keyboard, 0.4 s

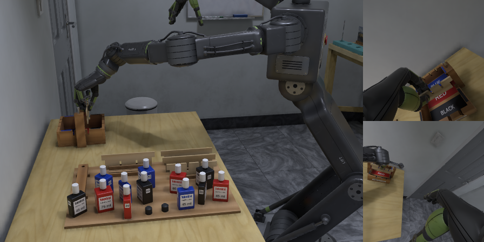R 17 225 1553, 0 100 0, -93 0 36, 96, tips 15 -12 123, 21 106 124, 4 106 125, -13 107 122, -28 104 102. L -335 494 1367, -7 100 -4, 98 7 19, 0, tips 15 -39 124, 24 -53 126, 6 -53 125, -10 -43 56, -22 -42 51. Base. Camera 611, 0 37 93, 100 0 0

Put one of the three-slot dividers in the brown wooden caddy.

L> f10 i1 e1 j1
